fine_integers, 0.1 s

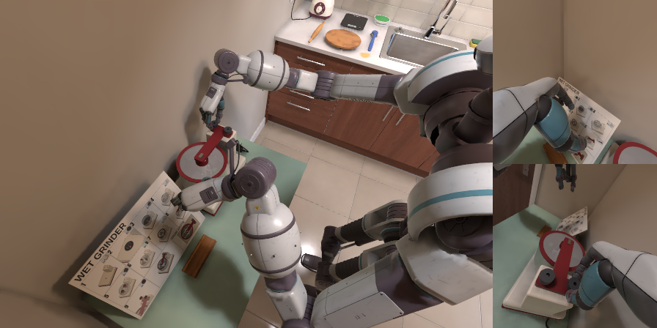R 739 -170 268, 0 -1 -100, 29 96 -1, 13, tips 23 34 153, 24 80 155, 9 55 79. L 636 213 364, 49 -30 -82, -55 -84 -2, 45, tips 21 -13 153, 21 -103 155, 9 -54 93. Base. Camera 384 512 1030, 16 -56 -81, -94 -34 4
73902,-17035,26751,4610,31063,-101,1323,2297,3387,15281,2385,7960,15507,900,5541,7857,63609,21300,36445,27372,-8293,8730,4468,2136,-1340,15335,2115,-10256,15491,870,-5441,9275,0,0,0

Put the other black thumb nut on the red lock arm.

73898,-17035,26715,4617,31063,-135,1479,2295,3283,15285,2383,8064,15509,898,5543,7847,63595,21308,36452,27370,-8293,8735,4509,2151,-1311,15334,2195,-10206,15490,871,-5443,9287,-5,-6,4
